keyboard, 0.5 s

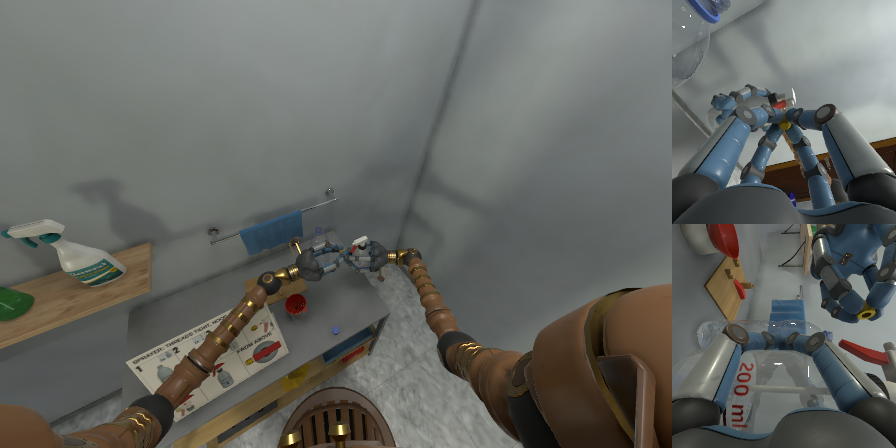R 45 819 567, -100 4 7, 2 -70 72, 4, tips 0 -18 174, 5 -4 173, -5 5 173, -19 2 171. L 17 715 510, 87 4 49, -16 -92 36, 13, tips 0 17 178, 16 0 179, 0 -15 179, -16 0 178. Base. Camera 1039, 0 73 68, 100 0 0

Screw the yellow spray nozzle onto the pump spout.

R> x4 L> d13 r7 k5 l4 x12
